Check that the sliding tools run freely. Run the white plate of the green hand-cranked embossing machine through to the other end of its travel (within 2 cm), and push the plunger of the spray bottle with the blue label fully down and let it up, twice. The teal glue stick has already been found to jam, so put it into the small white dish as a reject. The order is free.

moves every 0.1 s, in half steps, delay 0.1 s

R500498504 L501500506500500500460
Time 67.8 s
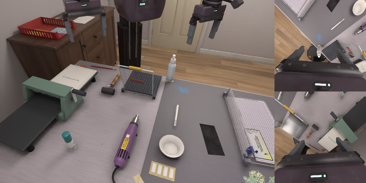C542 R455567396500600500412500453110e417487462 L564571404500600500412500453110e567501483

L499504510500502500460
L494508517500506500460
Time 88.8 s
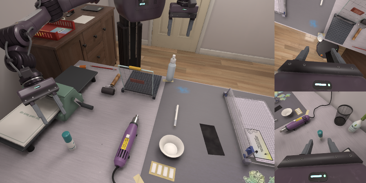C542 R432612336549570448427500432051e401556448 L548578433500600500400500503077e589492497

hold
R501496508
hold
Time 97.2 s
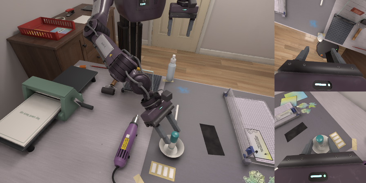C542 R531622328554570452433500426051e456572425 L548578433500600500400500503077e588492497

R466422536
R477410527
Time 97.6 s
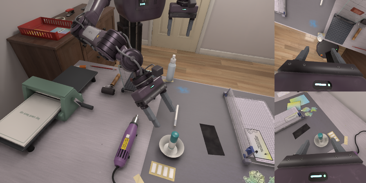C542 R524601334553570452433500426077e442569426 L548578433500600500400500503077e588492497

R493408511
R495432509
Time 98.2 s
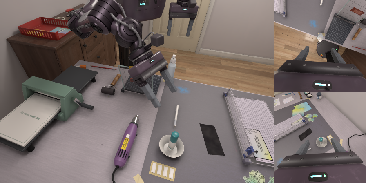C542 R523585336554570452433500425077e442563423 L548578433500600500400500503077e588492497

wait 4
R502498502
hold
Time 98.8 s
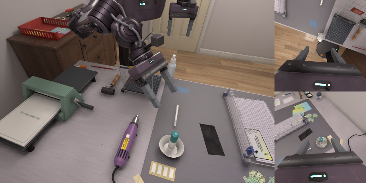C542 R523586336554570452433500425077e442563423 L548578433500600500400500503077e588492497

hold
R500498504
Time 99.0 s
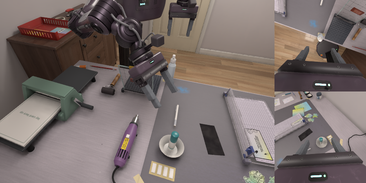C542 R523586335554570452433500425077e442563423 L548578433500600500400500503077e588492497

hold
hold
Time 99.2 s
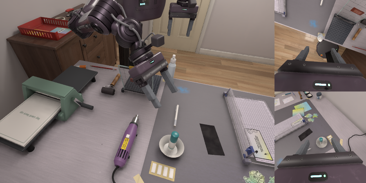C542 R523586335554570452433500425077e442563423 L548578433500600500400500503077e588492497

hold
hold
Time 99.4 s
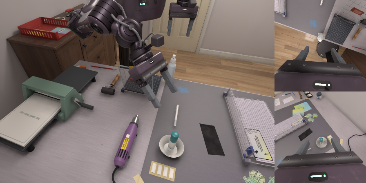C542 R523586335554570452433500425077e442563423 L548578433500600500400500503077e588492497

hold
hold
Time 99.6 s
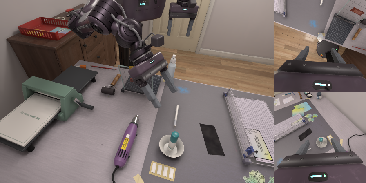C542 R523586335554570452433500425077e442563423 L548578433500600500400500503077e588492497

done
